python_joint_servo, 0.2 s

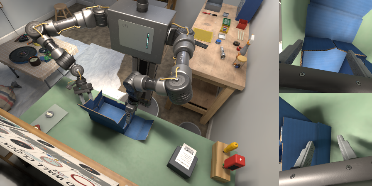R joints 83 48 -111 125 -27 -32 -42, 490 -155 96, 45 49 -75, 23 -87 -43, 54. L joints 93 15 -114 120 -71 -20 103, 441 121 69, 20 0 -98, 98 -2 20, 102. Torso joints 768. Base. Camera 879 313 922, -58 -20 -79, -39 92 5
right.servo_j([1.443, 0.842, -1.937, 2.186, -0.465, -0.556, -0.734])
right.gripper.move(0.054)
left.servo_j([1.623, 0.258, -1.993, 2.093, -1.235, -0.348, 1.789])
left.gripper.move(0.102)
torso.move(0.768)
base.move(0.000, 0.000, 0.000)

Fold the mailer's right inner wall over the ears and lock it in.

right.servo_j([1.462, 0.730, -1.941, 2.176, -0.533, -0.629, -0.614])
right.gripper.move(0.057)
left.servo_j([1.610, 0.268, -1.992, 2.063, -1.218, -0.329, 1.746])
left.gripper.move(0.101)
